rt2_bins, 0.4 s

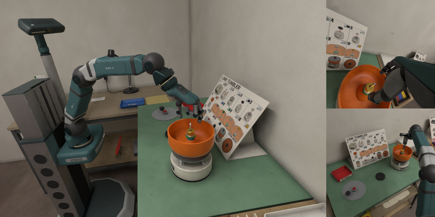R 635 -298 245, 7 9 -99, 78 -62 0, 42, tips 15 8 125, 15 86 126, 7 44 74. Camera 519 -873 575, 3 90 -44, 99 -7 -8

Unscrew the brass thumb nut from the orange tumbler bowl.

0 129 128 93 128 128 128 172 128 134 128 128 119 128 128 128 128
